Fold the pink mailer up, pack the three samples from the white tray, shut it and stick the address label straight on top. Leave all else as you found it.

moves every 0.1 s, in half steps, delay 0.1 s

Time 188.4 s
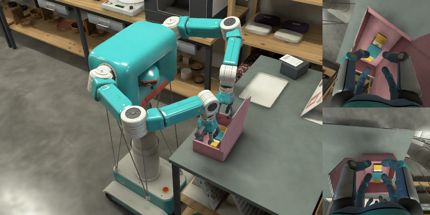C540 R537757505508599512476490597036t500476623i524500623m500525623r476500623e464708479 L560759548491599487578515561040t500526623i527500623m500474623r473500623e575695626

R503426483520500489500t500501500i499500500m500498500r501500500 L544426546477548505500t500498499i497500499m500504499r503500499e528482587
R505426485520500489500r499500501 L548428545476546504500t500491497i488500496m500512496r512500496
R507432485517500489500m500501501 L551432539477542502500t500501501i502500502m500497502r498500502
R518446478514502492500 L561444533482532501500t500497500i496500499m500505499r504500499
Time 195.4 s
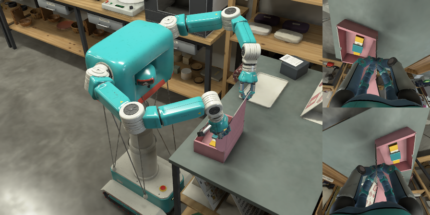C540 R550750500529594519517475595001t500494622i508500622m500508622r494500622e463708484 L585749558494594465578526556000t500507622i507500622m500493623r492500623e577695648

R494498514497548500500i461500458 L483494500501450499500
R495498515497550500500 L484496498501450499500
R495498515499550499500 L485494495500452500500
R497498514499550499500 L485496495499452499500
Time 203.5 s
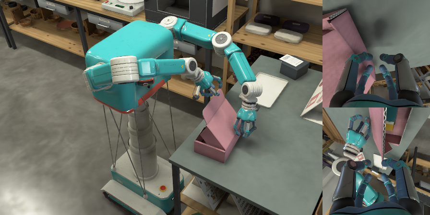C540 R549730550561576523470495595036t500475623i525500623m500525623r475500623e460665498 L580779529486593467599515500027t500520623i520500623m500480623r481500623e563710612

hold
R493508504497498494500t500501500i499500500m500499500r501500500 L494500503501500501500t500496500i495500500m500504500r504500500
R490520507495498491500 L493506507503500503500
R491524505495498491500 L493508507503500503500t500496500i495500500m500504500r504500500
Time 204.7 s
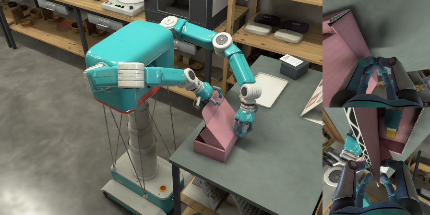C540 R550744549565573521468501595034t500476623i524500623m500524623r476500623e465671498 L578783531483594470598518501005t500509623i508500624m500491623r491500624e563712612

Lt500494500m500506500r506500500
Lt500496498i493500497m500505497r506500497
Rt500505500i495500500m500495500r504500500 Lt500494496i490500495m500509495r509500495
Rm500494500 Lt500493496r510500495
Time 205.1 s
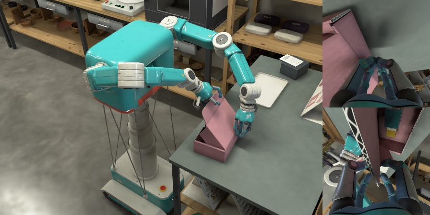C540 R550744549565573521468501595033t500477623i523500623m500523624r477500623e465671498 L578782531483594470598518501002t500507624i507500625m500492624r493500624e564711613

Rt500506500i494500500m500494500r505500500 Lm500509496
Rt500506500i494500500m500494500r505500500
Rt500506500i494500500m500494500r505500500
Rt500506500i494500500m500494500r505500500
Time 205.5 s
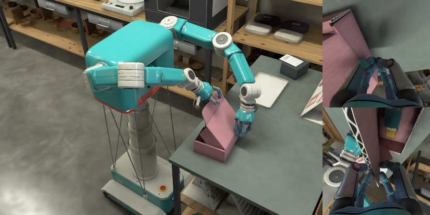C540 R550744549565573521468501595020t500484623i517500624m500517624r482500623e465671498 L578782531483594470598518501001t500507624i506500625m500493624r494500625e564711613

Rt500506500i494500500m500493499r505500500 Lt500494497
Rt500506500i494500500m500493499r505500500 Lm500508496
Rt500506500i494500500m500493500r505500500 Li491500496r508500496
Rt500501500i493500500m500499500r505500500
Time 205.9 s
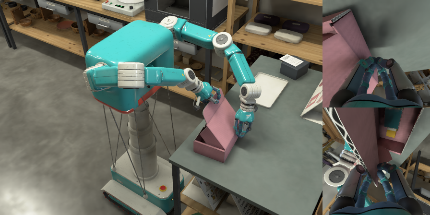C540 R550744549565573521468501595007t500490624i511500624m500511624r487500623e465671498 L578782531483594470598518501001t500507624i506500625m500493624r494500625e564711613

Rt500500499i498500499m500500499r505500500 Li492500496
Rr506500500
Rt500510496i487500493m500487494r510500495
Rt500522486i469500477m500470479r526500479
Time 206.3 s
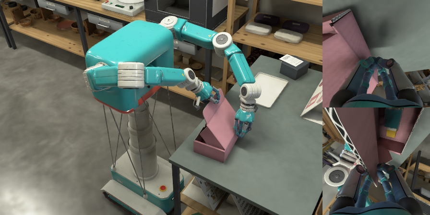C540 R550744549565573521468501595006t500491624i510500624m500510623r491500624e465671498 L578782531483594470598518501001t500507624i506500625m500493624r493500625e564711613

R499498501t500531475i458500458m500459461r537500461 Lt500495497
Rt500533470i457500452m500458454r539500455
Rr538500457 Lm500507496
hold
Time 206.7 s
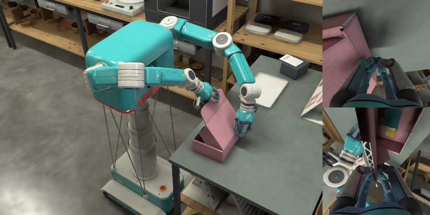C540 R550744549565573521468501595001t500493623i507500623m500508623r493500622e465671498 L578782531483594470598518501002t500507624i506500625m500493624r493500625e564711613

Rt500531472 Lt500495497
Li493500496r507500496
hold
Lt500495497
Li493500496r507500496
R497498503493498490500
R493502504485496476500e498556463
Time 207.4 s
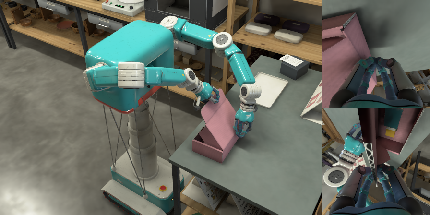C540 R550744549566572521468502595001t500494623i507500623m500508623r493500622e465671498 L578782531483594470598518501002t500508624i506500624m500492624r493500624e564711613

R491504505480498464500
R493502504477498458500
R494504506474498456500 Lm500506496
R490508510474498456500
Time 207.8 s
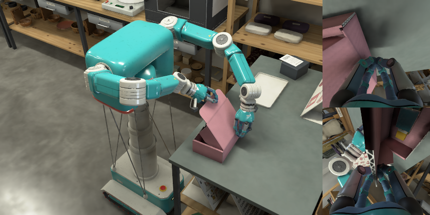C540 R548745550582556512469525592001t500494623i507500623m500508623r493500622e465683491 L578782531483594470598518501002t500508624i506500624m500493624r493500624e564711613

R487512510474498456500
R486518511474498456500 Lt500496497i494500496
R484522512474500456500
R484526512476500454500
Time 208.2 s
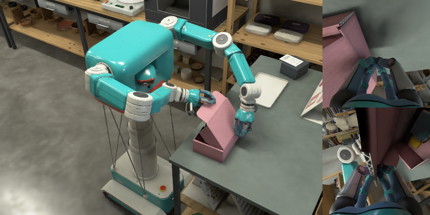C540 R546749551595530504481550584001t500493623i507500623m500507623r493500622e469699489 L578782531483594470598518501002t500508623i506500624m500492624r494500624e564711613

R487526510476498454500e518582513
R488526508476498454500e517574517 Lr506500496
R490524507476500454500e515572522
R493524504477500456500e514564523 Lm500506497
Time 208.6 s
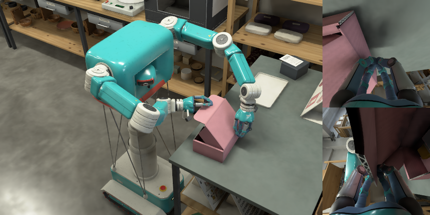C540 R544755553600499502500568573001t500493623i507500623m500507623r493500622e473716492 L578782531483594470598518501002t500508623i506500624m500492623r494500624e564712613

R501520501477500456500
R514510492476500454500
R524502485473500460500t501531472i459500454m501459455r538500456
R532502481470504471500
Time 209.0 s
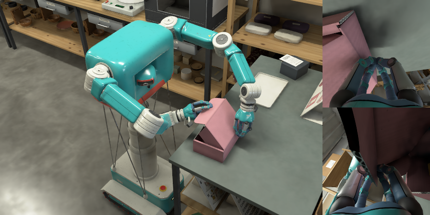C540 R545758552595468505523577559001t500493623i507500623m500508623r493500622e476728497 L578782531483594470598518501002t500508623i506500624m500493623r493500624e564711613

R530504482472508482500 Li494500497m500505497
R517504489485506493500
Lr506500497
R504502496
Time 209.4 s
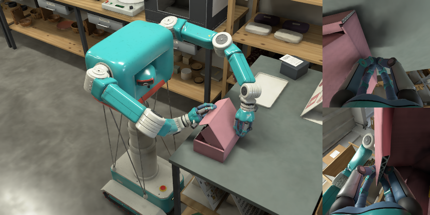C540 R549758550590458508535582546000t500494622i507500623m500507623r493500622e478730499 L578782531483594469598518501001t500508623i507500624m500493623r493500624e564711613

Lt500496498i495500497
Rt500520486i470500476m501470476r528500476 Lm500504497
R503502497t500504498i494500497m500494497r506500497
R503502497498502504500t500499500i501500500m500501500r499500500e506496506
R503504497t500498500i502500500m500502500r498500500 Lr505500497
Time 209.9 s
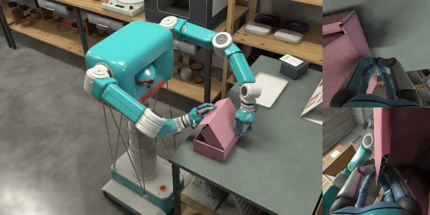C540 R549758550590457507535582546003t500492623i508500624m500508623r492500623e478730500 L578782531483594469598518501001t500508623i507500623m500493623r493500624e564712613

R504506496t500498499i503500499m500503499r497500499
R506508494500502503500t500495499i507500499m500506499r494500499
R506508494498504504500t500485499i516500499m500516499r484500499
R504508493498504507500t500474499i522500500m500522500r473500499 Li495500497
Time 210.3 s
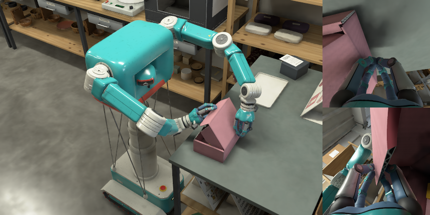C540 R550760549591458507535583544017t500484623i515500623m500515622r485500622e478730500 L578782531483594469598518501001t500508623i507500623m500493623r493500623e564711613

R503506494498504510500t500468497i524500500m500524500r466500498 Lm500503498
R503506494498506510500t500473496r471500497
R501504499497506508500t500491499i510500500m500509500r480500497
R500504500498506510500t500504502
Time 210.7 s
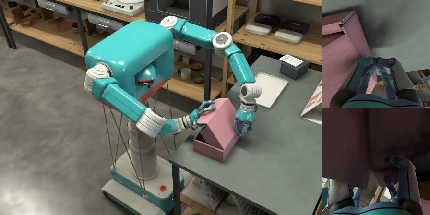C540 R551762548593464504531585542071t500452620i537500623m500537623r450500620e478730500 L578782531483594470598518501002t500508623i507500623m500492623r493500623e564711613

R500502500498506513500t500503503i498500500m500498500r494500500 Lt500497498
R500502500498506513500t500515500i476500493m500476493r529500499
R500502500498506513500t500527493i459500480m500459481r552500487
R500502497498508513500t500533488i458500474m500458475r555500481
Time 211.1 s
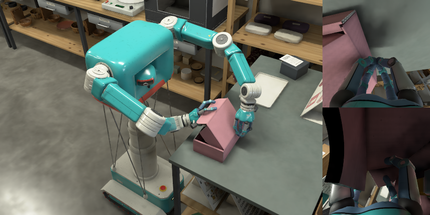C540 R551763548596472500525588540039t500465622i518500617m500518617r464500620e478728499 L578782531483594470598518501002t500508623i507500623m500493622r493500623e564711613

R500506494500508514500t500520493i481500490m500481490r530500490 Li496500498
R503514492501510518500t500513496i494500502m500495502r516500496
R503516489501512521500t500503501i502500506m500502506r505500502
R503518489499514523500t500496502i508500507m500509507r498500504
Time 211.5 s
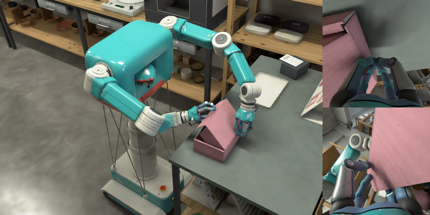C540 R549762549598480496520589540016t500478619i507500615m500507615r479500617e478726498 L578782531484594469598517501002t500508623i506500623m500493622r493500623e563711612

R506520489498516524500t500492503i512500506m500512506r493500505 Li497500498
R507520490498516524500e508490506 Lm500503498
R506514489501516521500t500497501i507500503m500508503r497500502
R503510489504516521500t500501500i505500502m500506502r498500501 Lt500497498
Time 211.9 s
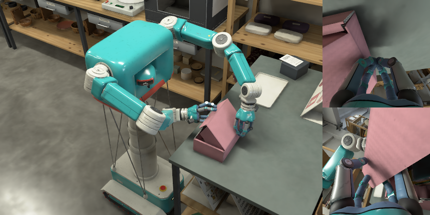C540 R549764549599492488512591539040t500465623i519500621m500518621r470500622e479725499 L578782531483594469598518501002t500508623i506500623m500493622r493500623e564711612

R500510489504512518500t500502500i504500502r498500501 Lm500502498
R502510490504508513500t500503500i504500501m500504501r498500501 Lr504500497
Rm500503501 Li498500498
Rt500504499m500503500r499500500
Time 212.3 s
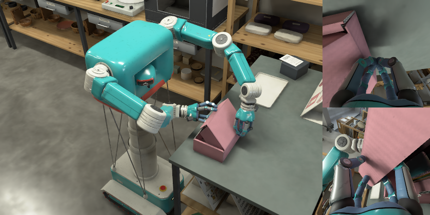C540 R549765549599499483507591540048t500461623i523500622m500523622r467500623e479725500 L578782531483594469598518501002t500508622i506500623m500493622r493500623e564711612

Ri502500500m500502500
Rm500502500r499500500
Rt500505500
hold
R502508490503506509500 L496504501501502499500
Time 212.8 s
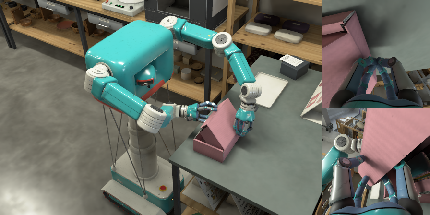C540 R549765548599500483507591540052t500460623i525500622m500525622r465500623e479725500 L578782531483594469598518501002t500508622i506500622m500493622r493500623e564711612

R496512496505518520500 L493502501500504497500
R492516500508526528500 L493500501497504494500
R490518504509530533500t500504499i512500500m500512500r498500500 L493498501496502493500i498500498
R493518504510530534500 L493496501495502491500
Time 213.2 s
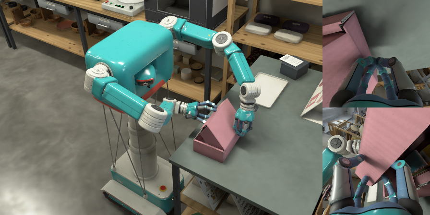C540 R547766549595513471501591542055t500457624i527500623m500526622r464500623e482726503 L578781531486594468599515499002t500508622i507500622m500493622r493500623e564710614

R496514504513528534500i509500500 L491494503492502488500
R496510501516526534500t500508499i503500500m500504500r501500500 L491494503492502486500
R496510501519526532500t500514499i493500499m500494499r508500499 L490494504490502484500
R497510503522524532500t500519497i484500496m500485496r516500496 L490494504489502483500e503458511
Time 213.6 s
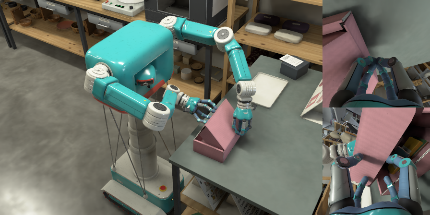C540 R545768551584533457491587549068t500454623i537500623m500537623r463500623e484728507 L577780531493593464600507498002t500508622i507500622m500493622r493500623e566706616

R497512506523524530500t500518497i484500496m500484496r516500496 L491496505488500481500e498454507
R497512508525524529500t500497501i508500501m500508501r492500501 L491496505489500480500r504500498e494458503
R496512510523524527500t500489503i514500503m500514503r486500503 L491496505489500480500
R494510508519520523500t500486504m500514503 L491496505489500483500
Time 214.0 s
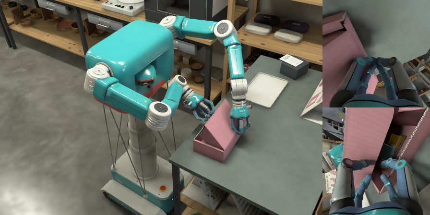C540 R544771552566557451484575565039t500472620i525500620m500525620r475500620e485731511 L577779531505590456600493497001t500508622i508500622m500493621r493500623e566697618

R496504501510512513500t500488502
Rt500490501
Rt500491501
R501498499
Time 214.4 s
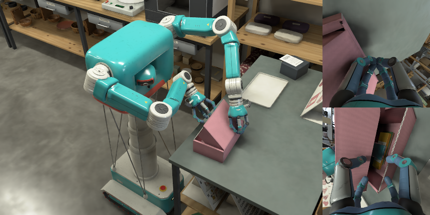C540 R543773554555568451482567572063t500462623i538500623m500538623r462500623e486733513 L576778531512587452599486498002t500508622i508500622m500493622r493500623e565692618

hold
L497502503500502497500
R499504499506502500500 L496502504495502491500
R494510500511506503500 L494500506490500484500e478466482
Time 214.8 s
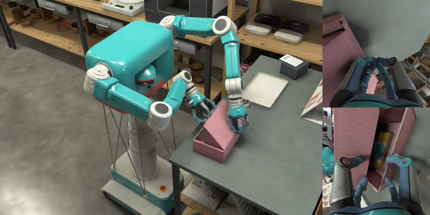C540 R543773554555568451482567572065t500460623i538500623m500539623r462500623e486734513 L576778531512587452599486498002t500508622i508500622m500493622r493500623e565692618

R490514501513506505500 L490502507489500480500e478470482
R491514503513506505500t500496500 L490502507489500480500e492488494
R493514504513508505500t500497500 L489504505488502481500
R494512503515508505500t500498500 L490502504488502481500
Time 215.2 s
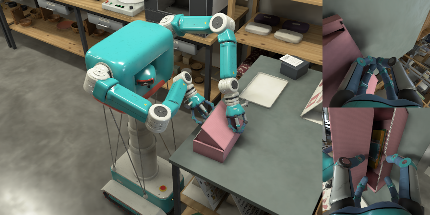C540 R541777555551573455483560578066t500459624i538500623m500539623r462500623e484737513 L575777532522581446597474500001t500508622i508500622m500493622r493500623e561687615

R494512503517506506500 L490504504486500480500
R494512503515506505500e493508493 L491502503486500477500
R491510505511504506500t500497501e497500494 L490504504485502476500
R487506504508502509500t500498501e500492494 L489504503484502474500r504500498
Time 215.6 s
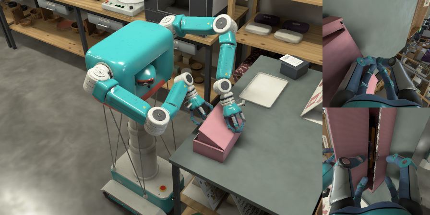C540 R539780556546580461485550585065t500460623i538500623m500539623r462500623e483740512 L575777533533572439592461503001t500508622i508500622m500493622r493500623e566692620

R480500500508500509500e498484486 L490506501486500480500
R470496492511500506500e491476470 L493506501492500486500
R456488468523498501500e462476431 L493506501489500483500
R443482441534496495500e421490396 L490506501486500477500m500501498
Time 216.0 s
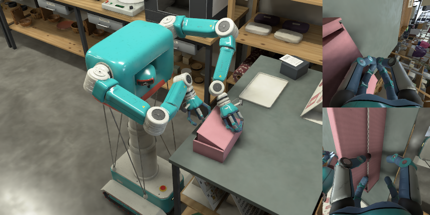C540 R535781557541585467483543589064t500461624i538500623m500539623r462500623e482736509 L574776533542562433586450507001t500508622i508500622m500493622r493500623e568698621

R437478428540496495500t500501499 L490506501484500474500r503500498
R438474424538496497500t500502499e371510399 L490502501482502473500
R448470422528496498500t500502499e375502421 L490504504482500473500m500501499
R457466420518498502500 L491504503482500473500
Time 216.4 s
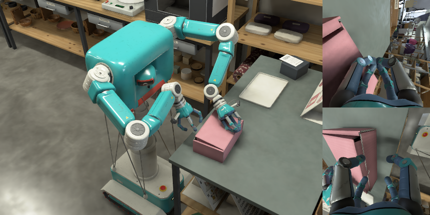C540 R521776540545589495481516597065t500460623i538500623m500539623r462500623e453736482 L573776533552544427575435514002t500508622i508500622m500493621r492500622e569706621

R462460417508500506500t500501500 L493502501488500481500
R470454416501500510500 L497502503
R477452415498500510500 L500486500504500504500
R478454419497500508500 L503466500510500513500
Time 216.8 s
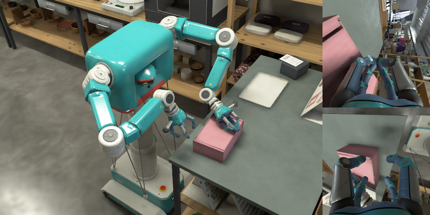C540 R514768525542591500480510597064t500461623i538500623m500539623r462500623e440728475 L573776533556534424568429518002t500508622i508500622m500493621r492500622e569709620

R483468450497502506500 L504450499510498516500
R493486481498502504500 L503452500510498516500e497440508
L501468501508500512500t500502500i504500501m500495501r497500501
L500486500
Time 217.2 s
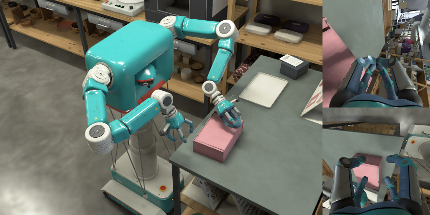C540 R511762513537593498480510597064t500461623i538500623m500539623r462500623e432721472 L573767533551546428576437513003t500508622i508500622m500492621r492500622e569696623

Li504500501r498500501
Li502500501m500497501
Li500500501r501500500
Lt500502501i502500500m500496501r499500500
Lt500491493i484500488m500515490r517500488
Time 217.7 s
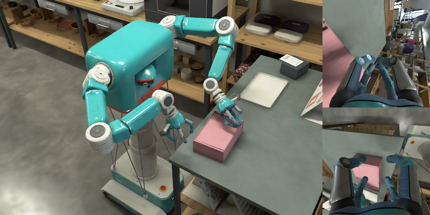C540 R511762513537593498480510597064t500461623i538500623m500539623r462500623e433721472 L573767533550548428577437513011t500510622i512500624m500486623r490500623e569696623

Lt500479483i468500472m500531474r532500471
Lt500472475i463500460m500538461r537500458
Lt500480484i473500475m500527476r529500472
Lt500486489i480500484m500520485r522500482
Lt500492494i487500492m500512492r514500490
Lt500498498i496500498m500503498r506500497
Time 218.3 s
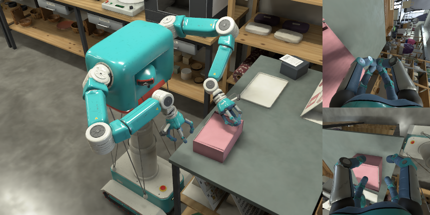C540 R511762513537593498480510597064t500461623i538500623m500539623r462500623e433721472 L573767533550548428577437513001t500507619i505500618m500493618r496500619e569696623

Lt500505502i505500503m500494503r496500502
hold
hold
Lt500491495i488500493m500512493r513500492
Lt500478484i472500476m500529477r528500475
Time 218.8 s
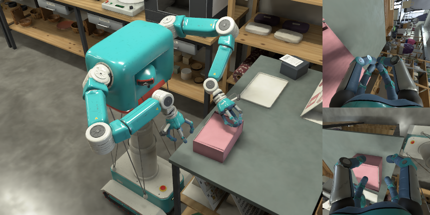C540 R511762513537593498480510597064t500461623i538500623m500539623r462500623e433721472 L573767533550548428577437513010t500511621i509500621m500488621r492500621e569696623

Lt500472476i466500462m500535464r534500461
Lt500479482i472500472m500528474r529500471
Lt500485489i479500483m500521484r522500482
Lt500491494i486500491m500513491r515500490
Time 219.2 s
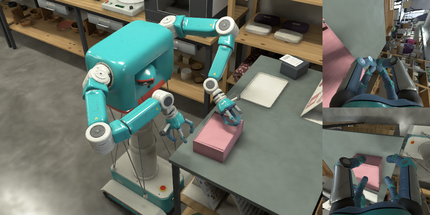C540 R511762513537593498480510597064t500461623i538500623m500539623r462500623e433721472 L573767533550548428577437513000t500507619i505500618m500493618r496500618e569696623

Lt500498498i495500497m500505497r506500496
Lt500504501i504500502m500496502r497500502
Lt500504502i505500503m500494503r496500503
Lt500503501
Lt500498499i498500499m500502499r503500499
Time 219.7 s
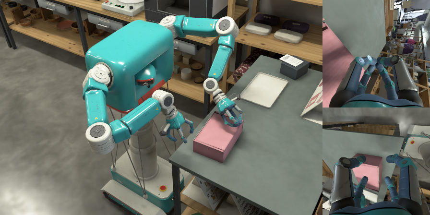C540 R511762513537593498480510597064t500461623i538500623m500539623r462500623e433721472 L573767533550548428577437513011t500512621i509500621m500488621r493500621e569696623

Lt500484490i479500484m500522485r521500483
Lt500474480i466500467m500534468r534500465
Lt500475479i468500466m500533468r533500464
Lt500481485i474500476m500525478r527500474
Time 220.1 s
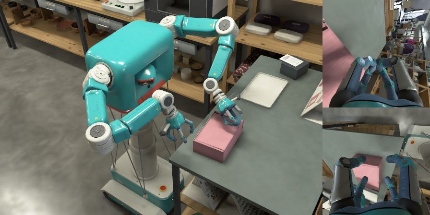C540 R511762513537593498480510597064t500461623i538500623m500539623r462500623e433721472 L573767533550548428577437513000t500506618i504500618m500493617r496500618e569696623

Lt500487490i481500485m500518486r520500483
Lt500493495i489500492m500510493r512500491
Lt500500499i497500499m500502499r504500498
Lt500505502i505500503m500494503r496500503
Li505500503m500494503r496500503
Lm500496502
Lt500494497i492500496m500508496r509500495
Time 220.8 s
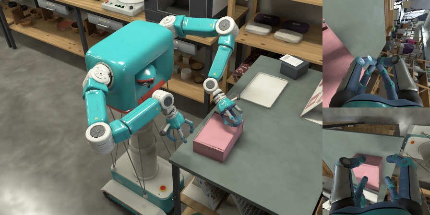C540 R511762513537593498480510597064t500461623i538500623m500539623r462500623e433721472 L573767533550548428577437513010t500511620i508500620m500488620r493500621e569696623

Lt500481488i474500480m500526481r526500478
Lt500472477i465500462m500536464r535500460
Lt500477482i470500470m500530472r530500468
Lt500484488i477500480m500522482r524500478
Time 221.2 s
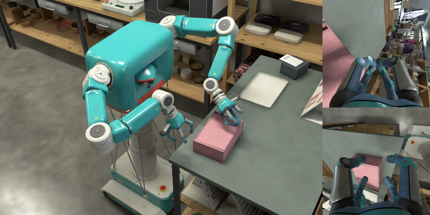C540 R511762513537593498480510597064t500461623i538500623m500539623r462500623e433721472 L573767533550548428577437513000t500506618i504500618m500493617r496500618e569696623

Lt500490493i484500488m500515490r517500487
Lt500496497i492500495m500507496r509500494
Lt500502500i501500500m500498501r501500500
Lt500505502i505500503m500494503r496500503
Lr496500502
Li502500502
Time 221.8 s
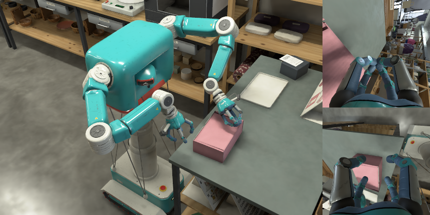C540 R511762513537593498480510597064t500461623i538500623m500539623r462500623e433721472 L573767533550548428577437513007t500510620i507500620m500490619r494500620e569696623

Lt500487492i482500488m500517489r517500487
Lt500475481i468500470m500532472r532500469
Lt500473477i466500463m500534465r534500462
Lt500481485i473500475m500526477r527500474
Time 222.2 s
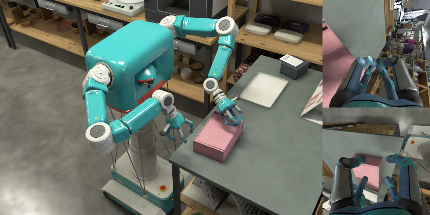C540 R511762513537593498480510597064t500461623i538500623m500539623r462500623e433721472 L573767533550548428577437513001t500507618i505500618m500493617r496500618e569696623

Lt500487491i480500484m500518486r521500484
Lt500493495i488500491m500511493r513500491
Lt500499499i496500498m500502499r505500498
Rt500502500i499500500m500499500r501500500 L500496503t500504502i503500502m500495503r497500502
R523492492504498504500t500510500i490500500m500490500r510500500 L506486530501490501500t500506502i506500503m500493503r494500503
R560486479512496513500t500512500i488500500m500488500r512500500 L512474568506476506500t500511502i512500503m500489503r487500503
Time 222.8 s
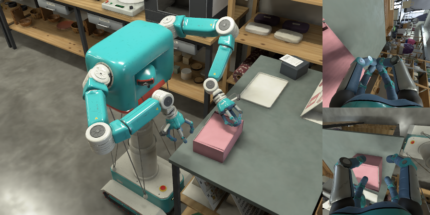C540 R511762513537593499480510597062t500462623i538500623m500538623r462500623e434721472 L573767534551548429577438513007t500510620i507500620m500490619r494500620e569695624

R581482472515496519500t500512500i488500500m500488500r512500500 L518468591505468509500t500515502i517500503m500485503r482500503
R586482471515496519500t500508500i489500500m500489500r511500500 L522466595504464507500i515500502r483500502
R581482469515498519500t500507498i490500497m500490497r510500497 L522466595504464504500t500507501r489500501e506462544
R581484469515498516500t500501500i499500500m500499500r501500500 L519464595504464502500t500502501m500497501r495500501e502462540
